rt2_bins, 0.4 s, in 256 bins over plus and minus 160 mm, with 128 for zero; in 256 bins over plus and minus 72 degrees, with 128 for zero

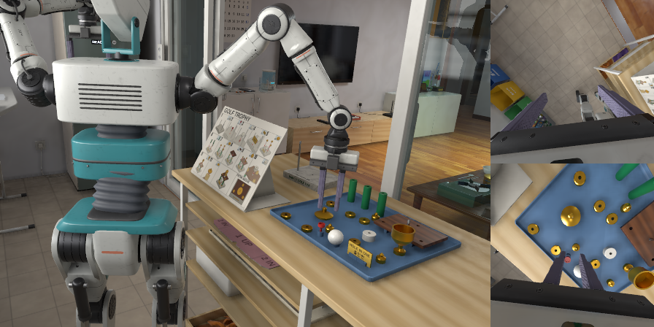R -102 -618 93, 0 0 -100, -35 -94 0, 35. L 476 224 382, 0 0 -100, 0 -100 0, 128. Base. Camera -1176 -315 567, 95 -5 -32, -4 -100 5

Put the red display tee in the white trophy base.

0 112 142 114 127 128 126 185 128 128 128 128 128 128 0 128 128 128
